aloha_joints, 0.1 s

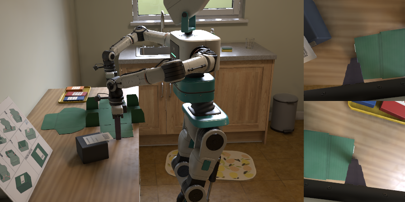R joints 100 51 -115 96 94 -72 44, 479 -289 14, 0 -1 -100, -1 -100 1, 0. L joints 100 50 -115 96 94 -72 44, 481 287 14, 0 1 -100, 0 -100 -1, 0. Torso joints 393. Base. Camera 562 1748 727, -15 -93 -35, -98 17 -2
[1.738, 0.873, -2.010, 1.672, 1.643, -1.260, 0.766, 0.00, 1.742, 0.885, -2.015, 1.681, 1.645, -1.255, 0.770, 0.00, 0.393, 0.000, 0.000, 0.000]

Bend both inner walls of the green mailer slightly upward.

[1.741, 0.872, -2.004, 1.680, 1.650, -1.261, 0.770, 0.00, 1.747, 0.884, -2.009, 1.690, 1.651, -1.259, 0.776, 0.00, 0.393, 0.000, 0.000, 0.000]
